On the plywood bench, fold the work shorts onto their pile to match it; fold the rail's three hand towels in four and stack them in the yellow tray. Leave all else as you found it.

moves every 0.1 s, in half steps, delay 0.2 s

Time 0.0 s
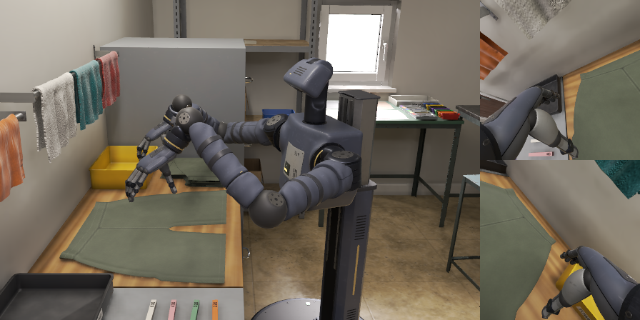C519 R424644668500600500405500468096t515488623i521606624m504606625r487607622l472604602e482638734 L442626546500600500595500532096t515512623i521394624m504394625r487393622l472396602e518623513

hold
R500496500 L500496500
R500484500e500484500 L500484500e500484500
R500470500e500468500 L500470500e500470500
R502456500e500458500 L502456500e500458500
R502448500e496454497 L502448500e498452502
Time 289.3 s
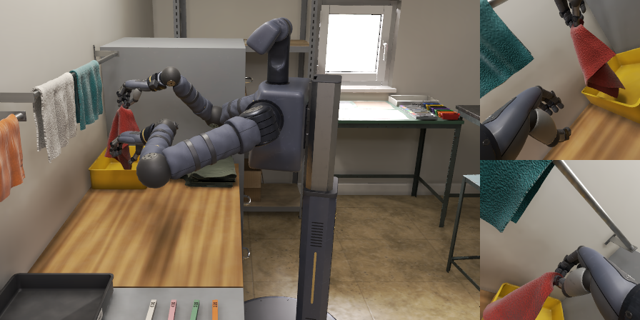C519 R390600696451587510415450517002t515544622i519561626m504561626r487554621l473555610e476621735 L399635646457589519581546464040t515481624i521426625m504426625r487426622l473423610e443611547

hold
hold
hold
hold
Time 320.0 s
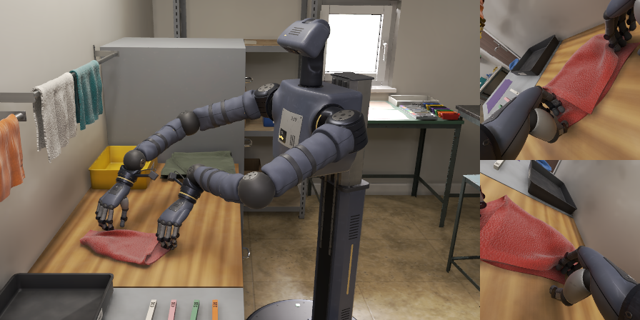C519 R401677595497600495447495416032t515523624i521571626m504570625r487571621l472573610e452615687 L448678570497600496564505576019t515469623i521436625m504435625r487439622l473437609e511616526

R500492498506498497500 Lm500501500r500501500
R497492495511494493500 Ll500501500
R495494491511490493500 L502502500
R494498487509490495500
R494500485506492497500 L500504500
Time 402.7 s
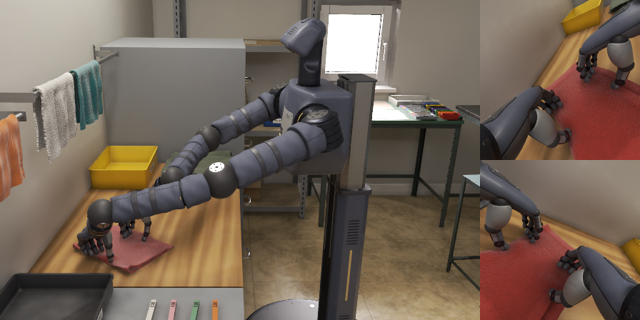C519 R420677577491598484404496529033t516528623i521573625m504579625r487578622l472579609e472621654 L404677551510598515567504426035t516473623i521426625m504421625r488423621l472421610e488613535

Rt500499501m500493499r500490500l500491500 L500506500t499500501i500504500m500507500r500509500l500509500
R500504500t499494503i500499501m500494500r500491500l500492500 Lt499507503i500500501r500507500l500507500
Rt499493503i500501501m500496500r500493500l500494500 Lt499508503r500505500l500505500
Rt499493502i500502501 Lr500504500l500504500
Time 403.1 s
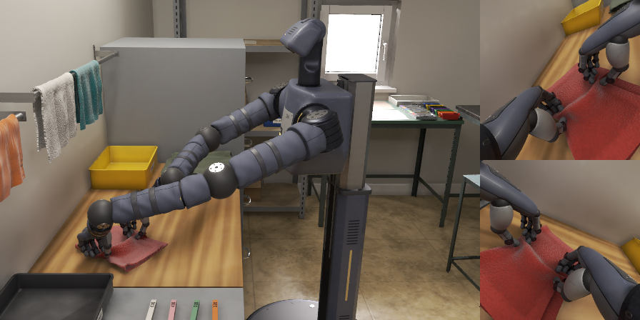C519 R420677577491598484404496529014t517538621i521564623m504571624r487570622l472571609e472621654 L403677551510598515567505426016t516463621i521434624m504428624r488430621l472429610e488613535

R500504498i500501501r500495500l500497500 L501508496t499505502
Rt499495501i500501500r500498500l500499500 Lt499505502i500498501m500501501r500501500l500501500
Rt499492502i500505501m500503501r500504500l500505500 Lt499509502i500494501m500498501r500495501l500494500
Rt499487502i500510501m500508501r500510499l500512500 Lt499514501i501490501m500494501r500490500l500489500
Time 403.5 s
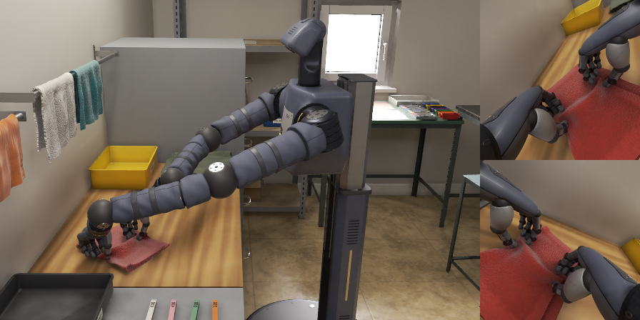C519 R420677577491598484404496529020t516532623i521566625m504568624r487565622l472566609e473621654 L403677551509598515567505426022t516468623i520434625m504430625r488435621l472434609e487613536

Rt499486501i500510501m500509501r500511499l500513500 Lt499514501i501490501m500493501r500489500l500488500
Rt499488501m500508501r500511500 Lt499513500i500492500m500493500r500490500
Rt499491500m500506501r500508500 Lt499511500i500495500m500494500r500495500
Rt500493500r500506500 Lt499510500r500499500
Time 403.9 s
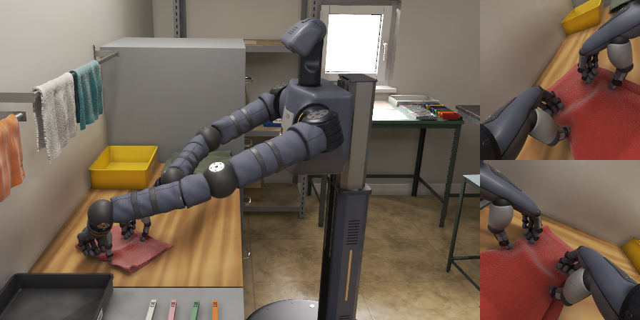C519 R420677577491598484404496529042t515519624i521576626m504576625r487576621l472579609e473621654 L403677551509598515567505426040t515479624i521423626m504425625r488423622l472421610e487613536

R498506500m500504500 Lm499496501
Lt499507501
Rm500502500r500501500
Rt500505499i500496499m500499500r500493500l500494500 Lt500496501i500502500m500500501r500505500l500505500
Rt501520497i500489498m500495499r500491500 Lt501481497i500510498m500504499
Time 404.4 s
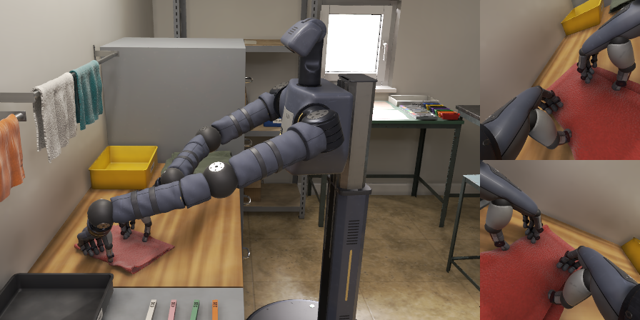C519 R420677577491598484404496529049t515514624i521577626m504579625r487581621l472580609e473621654 L403677551510598515567505426048t515485624i521421625m504423625r488422622l472420610e487613536

Rt502533492i499483496m500492498 Lt502468492i499517497m500508499
Rt503533490i499483496m500490498r500494500l500497500 Lt503467489i499518496m500510498r500504500l500503500
Ri500487497m500490499r500493500l500495500 Lt502478492i500513497m500510498r500505500l500505500
R500504500t500505499i500493499m500493500r500492500l500493500 L503508496t500495499i500508499m500508499r500507500l500507500
